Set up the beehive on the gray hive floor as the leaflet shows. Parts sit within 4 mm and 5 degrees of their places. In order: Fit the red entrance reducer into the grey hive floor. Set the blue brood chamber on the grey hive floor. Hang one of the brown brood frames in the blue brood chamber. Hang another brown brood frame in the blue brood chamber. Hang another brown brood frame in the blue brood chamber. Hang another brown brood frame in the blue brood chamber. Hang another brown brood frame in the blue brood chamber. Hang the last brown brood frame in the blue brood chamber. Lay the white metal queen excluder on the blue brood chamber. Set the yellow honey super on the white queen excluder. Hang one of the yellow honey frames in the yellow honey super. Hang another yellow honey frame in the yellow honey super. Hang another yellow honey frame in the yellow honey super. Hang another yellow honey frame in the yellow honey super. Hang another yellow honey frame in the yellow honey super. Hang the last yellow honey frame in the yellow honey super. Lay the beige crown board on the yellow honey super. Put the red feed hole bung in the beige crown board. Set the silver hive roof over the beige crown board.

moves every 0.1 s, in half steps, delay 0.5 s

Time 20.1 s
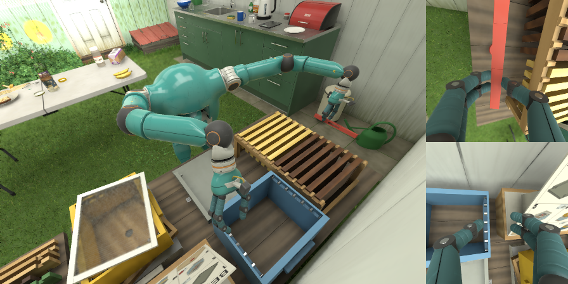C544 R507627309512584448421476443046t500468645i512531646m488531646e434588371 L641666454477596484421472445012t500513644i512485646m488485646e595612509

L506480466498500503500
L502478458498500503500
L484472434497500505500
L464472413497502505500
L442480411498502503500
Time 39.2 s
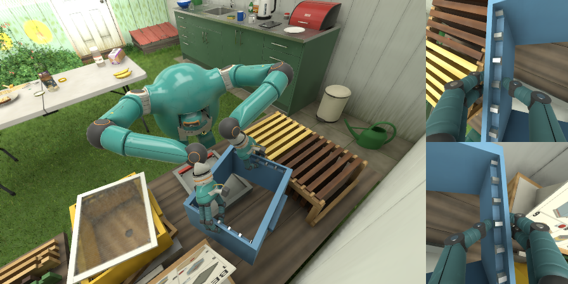C544 R495651317526580446452462420015t500484645i512518647m488514646e407594365 L533653380547587513454537419015t500516644i512483646m488486646e557585423

R507498536497464501500e477502502 L419498556503462499500e464496486
R509500540499462502500e483504501 L420502555503464499500e464500486
R513500542499462502500e486506500 L422502551503464499500e463498487
R515500546498464499500e488506499 L423502547503462499500t500472486i500526486e462496489
R514502550498464499500e490504501 L424502545503462499500
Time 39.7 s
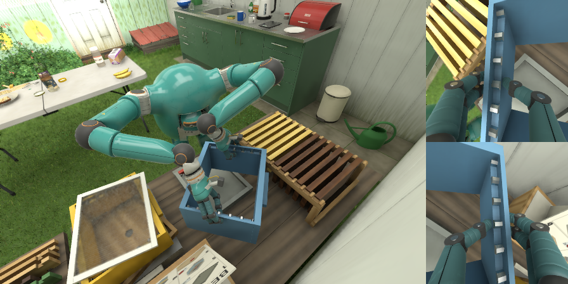C544 R496652325543580458481463409015t500484645i512518647m488514646e399595365 L511654397540587528484537408015t500517644i512483646m488486646e547581419

R517502554500464500500 L426502542502462501500e474510488
R519502558500462500500 L428504539502464501500e477514487
R518504563499462502500 L432506537502464501500e475508491
R519502565498464499500 L433504532502462501500e476502493
R518504567498464499500 L437506530502464501500e479500496
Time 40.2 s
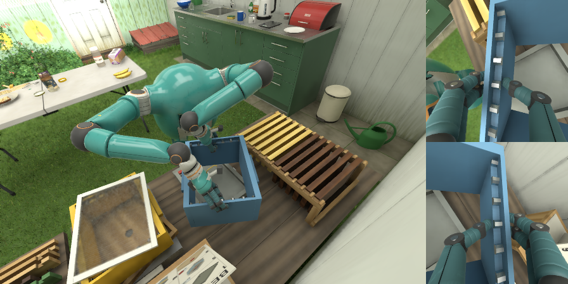C544 R500653338554580475513462408015t500484645i512518647m488514646e395597365 L490655410529587540516537408015t500517644i512483646m488486646e537580416

R515502560498468499500 L447504525502470501500e479500496
R511502548500476500500 L462502518502476501500e489500498
R506498531500486500500 L477498509503484502500e496500499
R502498516 L491498503
R499496504498496499500 L496496499502498501500
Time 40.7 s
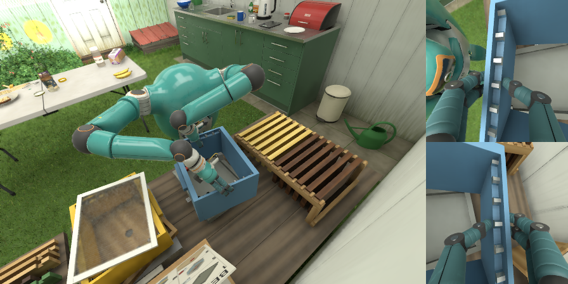C544 R504655354559580494543462418015t500484645i512518647m488514646e396599365 L471658419514587546545536419015t500517644i512483646m488486646e530581414

R499494502498498499500 L498496499
hold
Rt500531484m500475486
hold
R499504502 L498504499
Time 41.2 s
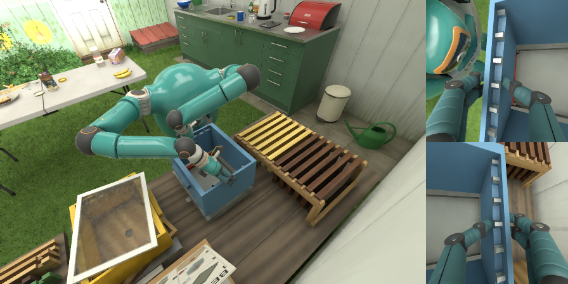C544 R506657362559581502553463424015t500484645i512518647m488514646e397600364 L465659422508587548555537425015t500517644i512483646m488485646e527581413

R499520502498498499500 L497520498502498501500
R499530502498496499500 L495530497
R497528501 L498528496502498501500t500473487i500527486
R499520502 L499522497
R499516502 L500518500
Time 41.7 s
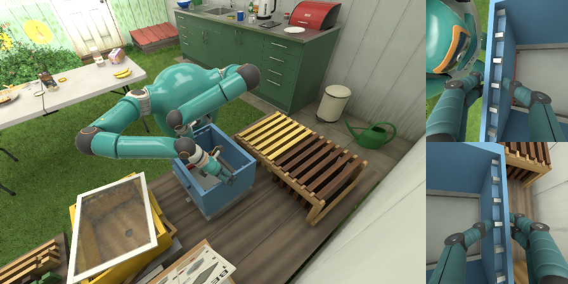C544 R506657362559580502553463424015t500484645i512518647m488514646e397601364 L465659422508587548555536425015t500517644i512483646m488486646e527581413

R499514502t500516493i500485494m500486494 L500514500t500486494i500514494m500512495
Rt500500499i500499500m500499500 Lt500499500i500500501m500500501
Rt500499500i500501500m500501500 Lt500501500i500499500m500499500
Rt500497500i500502500m500502500 L499504502t500503500i500498500m500498500
Rt500497500i500503499m500503499 Lt500504500i500497499m500497499
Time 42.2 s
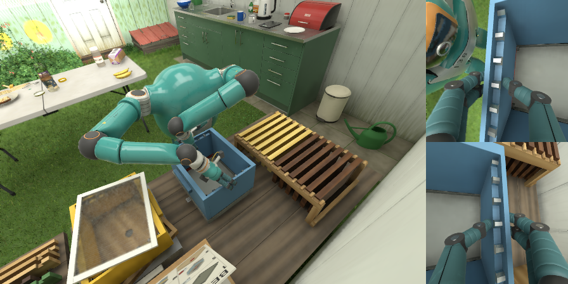C544 R506665362559580503554463424015t500484645i512518647m488514646e398605363 L465667421507587548556537426015t500517644i512483646m488486646e526586411

Rt500492500i500506499m500508499 L499502502500498500500t500508501i500492500m500490500
Rt500490500i500509499m500512500 Lt500510500i500492500m500490500
Ri500506499m500509500 Lt500507500
Rt500496500i500502500 Lt500503500
Rm500501500
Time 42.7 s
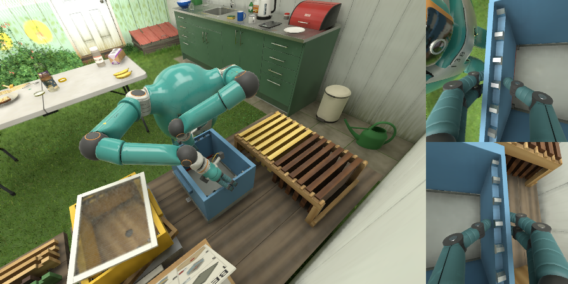C544 R506665362560580502554462425022t500481645i512522648m488518647e398605363 L465668421507587549556537426022t500520644i512480646m488483646e526587411

Lt500500501i500499500m500499501
hold
hold
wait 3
L501500498
R501502498
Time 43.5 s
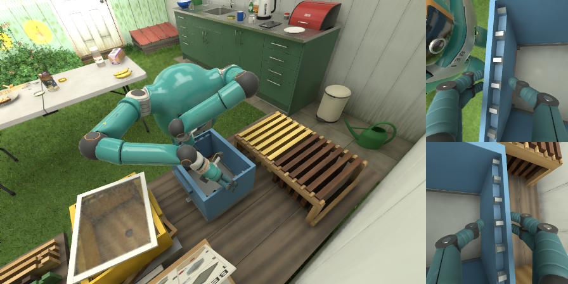C544 R506666362560580502554462425040t500471645i512528647m488528646e398605363 L464668421506587549557537426040t500529646i512472646m488472647e526587411

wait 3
R500482500 L500484500
R500464500 L500466500
R500448500 L500450500
R500442500e496470507 L500442500e504484508
R500448500e498470506 L500448500e506472513
R500462500 L500462500
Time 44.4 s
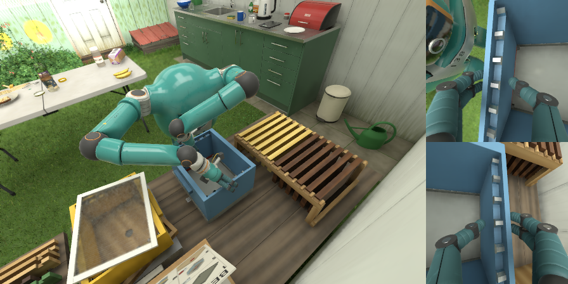C544 R506666362560580502554462425040t500471645i512528647m488528646e398605363 L465668421506587549557537426040t500529646i512472646m488472647e526586411

R500478500 L500480500
L500494500
hold
hold
R500498500 L499498502
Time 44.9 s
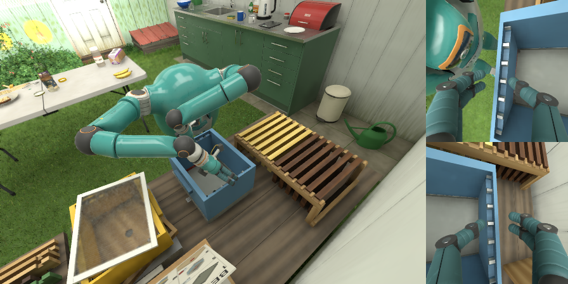C544 R506652362560580502554462425040t500471645i512528647m488528646e397598365 L465655421506587548557537426040t500529646i512472646m488472647e528579414

R500486500e498518496 L500488500e503496499
R500466500498500499500e496526495 L500472500498502499500e504486501
R500452500e498518499 L500456500e505474503
R502446501e502508504 L499448502e504466508
R500446500e504500508 L500448500e503464509
R500458500e505496511 L500456500500500500500e502466508
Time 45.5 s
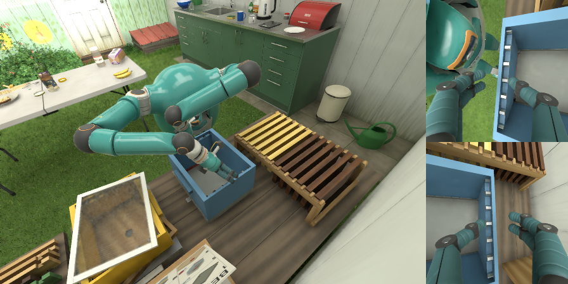C544 R506650362560580502554462425040t500471645i512528647m488528646e397600364 L465653421506587549557537426040t500529646i512472646m488472647e528578414

R500478500e506496513 L500472500e500474507
R500502500502500501500e505512511 L500492500502500501500
Re502518504
R500508500 L500504500502500501500
hold
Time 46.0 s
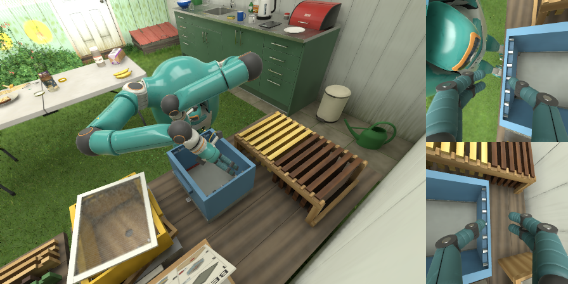C544 R506636362560580502554461425040t500471645i512528647m488528646e397601366 L465640421507588548556536425040t500529646i512472646m488472647e529570416

L500496500
Lt500496500i500503500m500504500
L512502496499508502500t500495500i500505500m500506500
L528504494498518503500t500495500
L541504493498528503500t500495500i500505500m500505500
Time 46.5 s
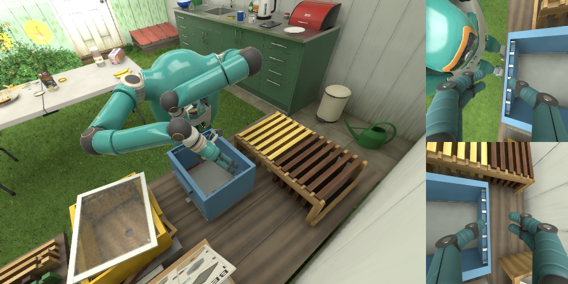C544 R506636362560580502554462425040t500471645i512528647m488528646e398603367 L465638421506587549556537426040t500529646i512472646m488472647e529569417

R500498500500502500500t500496500i500503500m500504500 L549504492497534505500t500497499i500502500m500503499
R494496501503508502500t500488500i500512500m500512500 L554506491497536505500t500488496i500508498m500510497
R488496499504518505500t500480500i500520500m500520500 L554508491497538505500t500499500i500502500m500501500
R481494499504526508500t500475500i500525500m500525500 L554508491495538504500
R478492500504532508500t500475500i500527500m500527500 L553508492495538504500
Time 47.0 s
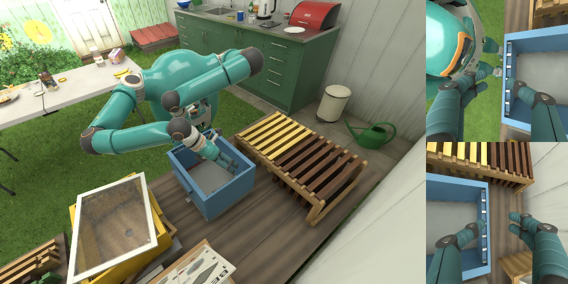C544 R506636362560580502554462425040t500471645i512528647m488528646e398603367 L469639420509588547549537421030t500524646i512476646m488477647e532569417

R477490502506534509500t500472499i500527499m500527500 L555506493497538505500
R476490501508536510500t500483500i500516500m500516500 L554506491497538505500
R476492501507536512500t500491500i500511499m500511499 L554506491495536504500
R476492501507536512500t500495500 L554508491495536504500
R476490501505536511500t500498500 L554508491497538505500
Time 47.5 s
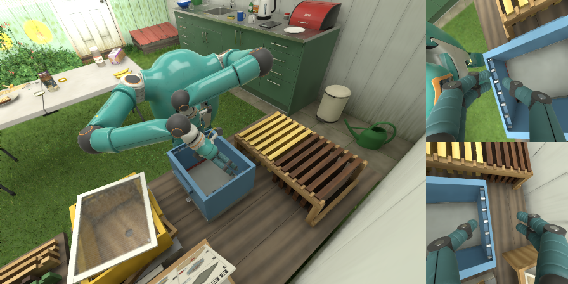C544 R503635362556583496544466417085t500448646i512550647m488550647e396600367 L483640418520590539517536408022t500520645i512481646m488481646e541571419

R476492501506536509500 L556506492497538505500
R477492499506534509500 L555506493497538505500
R477492499507534512500 L553508492497538505500
R477492502507536512500 L554508491497538505500
R477492502507536512500 L556508492497536505500
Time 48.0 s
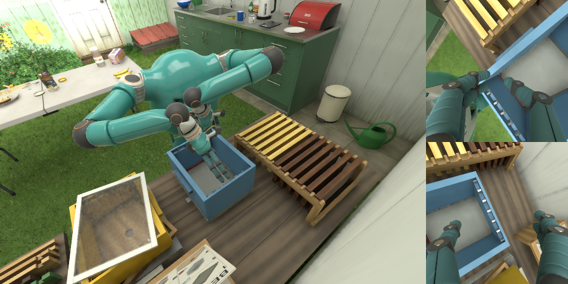C544 R496633361545588484516475405126t500425646i512574647m488574646e397594367 L498643415528592527483532407023t500521645i512480646m488480647e552572424

R477492499508536510500 L556506492497536505500
R475492498506536509500 L554506491497538505500
R475492498506534509500e508478503 L554506491498538506500
R476492501508534510500 L556508492499538504500
R477492499509536508500 L557508490499538504500e542500552
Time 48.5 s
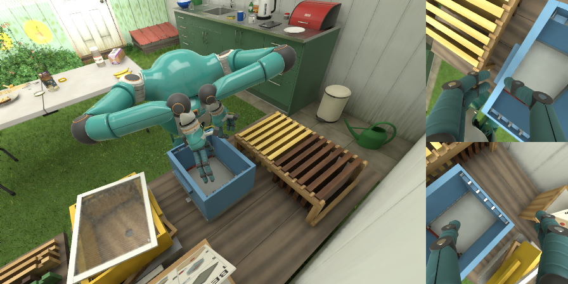C544 R489631361530593477486480403126t500425646i512574646m488574646e399590367 L513645413530594514450528418024t500521645i512480646m488480647e565574432

R477494499509536508500 L555508489499538504500e539502553
R475492498507536507500 L555506489501538506500
R474494499508536506500 L556508492502538504500
R475490498509536504500 L554506491502538504500
R475492498509536504500 L555508489502538504500
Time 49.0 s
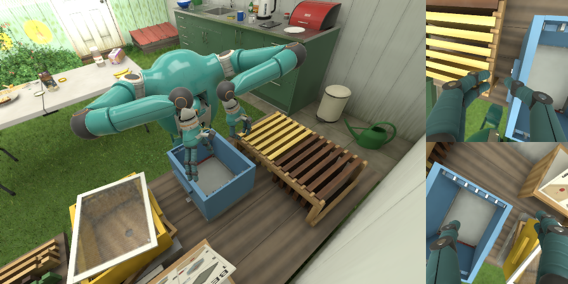C544 R482629361513596476456484412126t500425646i512574646m488574646e401585368 L529647410528596502423524441024t500521645i512480646m488480647e578576445

R473492497509536504500 L555508489502538504500
R473492497509536504500 L557506490505538503500
R475492498511534502500e487480506 L555506489505538503500
R475494498511536502500e483474508 L555506489505538503500
R473494497512536501500e481480507 L554508491505538503500
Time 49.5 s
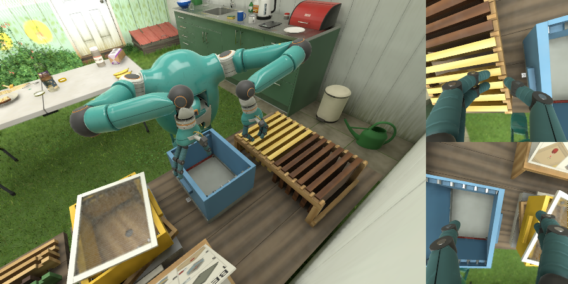C544 R475627361501598482430488430126t500425646i512574646m488574646e401583368 L544649408523597495407521471024t500521645i512480646m488480647e587579459

R475494498510536499500e481494504 L555508489503538502500
R472494498510536499500e479500503 L557508490503538502500
R472492498511536498500 L555504489505538503500
R473494497511536498500 L555508489505538503500
R473492497509534497500 L557506487503538502500
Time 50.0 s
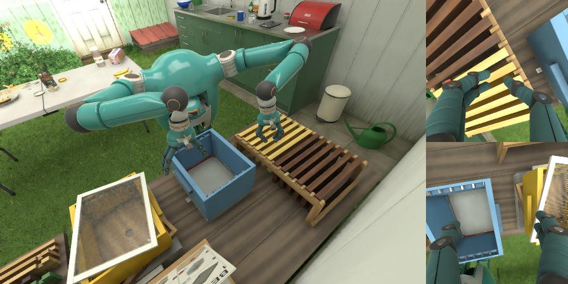C544 R468625360494600492410492457126t500425646i512574646m488574646e397579370 L559651405518598492402518506024t500521645i512480646m488480647e591581470

R472492498511534495500 L555508489503538502500
R472492498511536495500 L555508489505538503500
R473494497511536495500 L555506489505538503500
R473494497511536495500 L555508489503538502500e501502498
R472494498509536494500 L555508489503536502500e500502493
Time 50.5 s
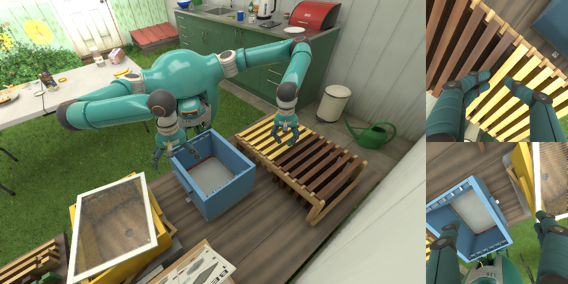C544 R461623360496600504401496488126t500425646i512574646m488574646e390579371 L574653402512599492410514541024t500521645i512480646m488480647e593582476

R472492498509534494500 L553508490504534501500
R472494498512534493500 L538518494504528501500
R473492497512536493500e462494518 L525524495502518501500
R472494498509536494500 L512522496500508500500
R474494499509534494500
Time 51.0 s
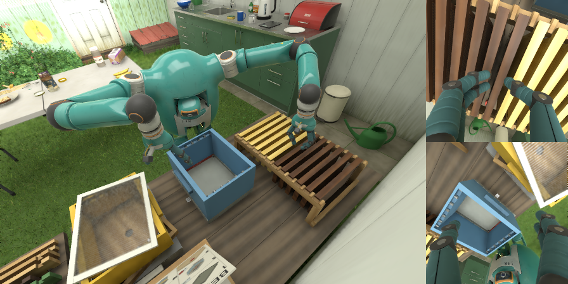C544 R454621359504599514402501522126t500425646i512574646m488574646e381580373 L589655400505600493429508570024t500521645i512480646m488480647e593584476

R483498501507522497500 L500504500
L500500500500500500500
hold
hold
R488498499504514498500
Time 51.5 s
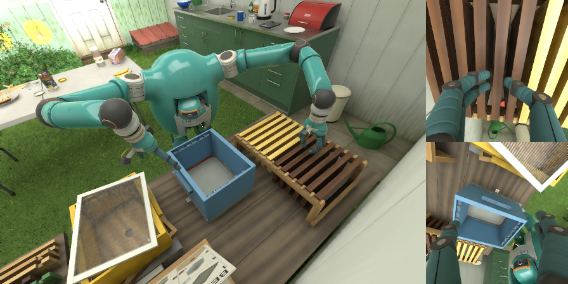C544 R447619359516597520415503552126t500425646i512574646m488574646e370579378 L597660398503600495442506581024t500521645i512480646m488480647e593586474

R477494499509530494500
R469492499510536492500
R472494498509534494500
R479496498508526496500
R486496500507518497500
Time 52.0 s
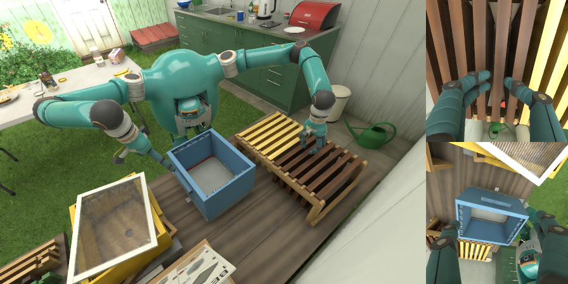C544 R445619359518596521419503559126t500425646i512574646m488574646e368579379 L597660398503600495442506581024t500521645i512480646m488480647e593586474

R491498499504512498500
hold
R497500501500502500500
hold
hold
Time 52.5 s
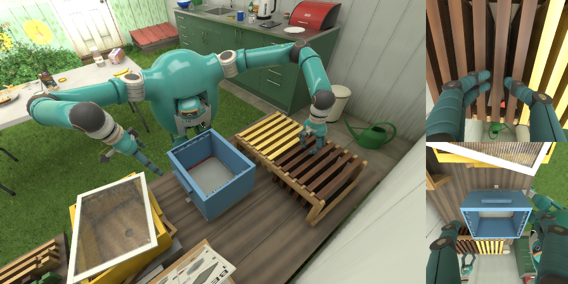C544 R439617359530593522439500579126t500425646i512574646m488574646e359579384 L597660398503600495442506581024t500521645i512480646m488480647e593586474

hold
L498514499
L497528501
L497534501
L497532501t500504500i500496500m500496500
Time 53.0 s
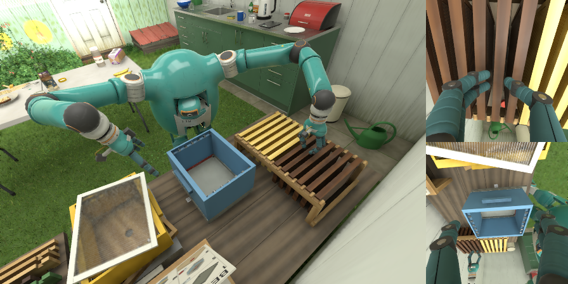C544 R438617359531592522443500582126t500425646i512574646m488574646e358579385 L597660398503600495442506581024t500521645i512480646m488480647e593586474

L497520501
L499508502
hold
L500504500t500499500i500503500m500502500
L500508500t500494499i500505499m500506499
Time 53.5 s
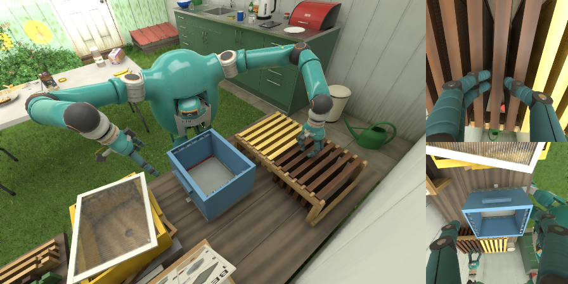C544 R438617359531593522443500582126t500425646i512574646m488574646e358579385 L596666398503600495442506581025t500522645i512480646m488480647e593588473

L500512500t500482494i500514496m500515496
L500508500t500473487i500521492m500522491
L500504500t500504502i500498502m500498501
Lt500506502i500497502m500497501
Lt500500501i500501500m500501500
R503500499 Lt500484494i500511496m500511496
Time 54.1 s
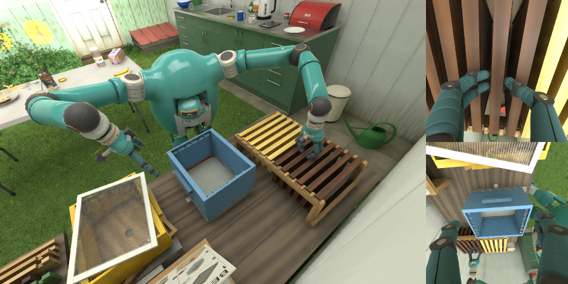C544 R438617359531593522443500582126t500425646i512574646m488574646e358579385 L596668398503600495442506581021t500519644i512481646m488481646e593589472

Lt500473486i500520491m500520491
Lt500470483i500523490m500523490
Li500524490m500524490
hold
L500500500
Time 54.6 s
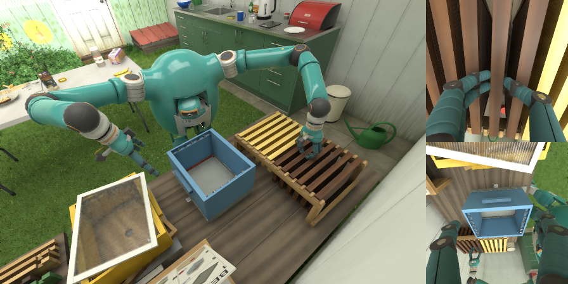C544 R438617359531593522443500582126t500425646i512574646m488574646e358579385 L596668398503600495442506581019t500518645i512482646m488482646e593589472

L500492500
L500484500
L501474498
L500474500
L500482500
L500492500
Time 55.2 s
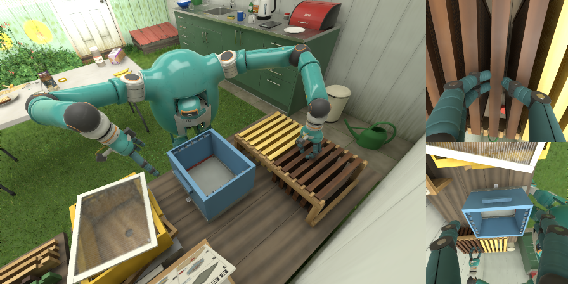C544 R438617359531593522443500582126t500425646i512574646m488574646e358579385 L596668398503600495442506581016t500516644i512483646m488483646e593589473

hold
hold
L500476500
L500448500
L500420500
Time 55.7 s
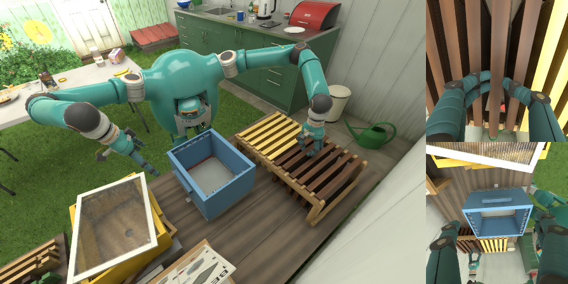C544 R438617359531593522443500582126t500425646i512574646m488574646e358579385 L596664398503600495442506581016t500516644i512483646m488483646e593588473

L497406501503502499500
L500394500
L498396499500500500500e492468502
L494408498500496500500e491468499
L484424499502494501500e492476494
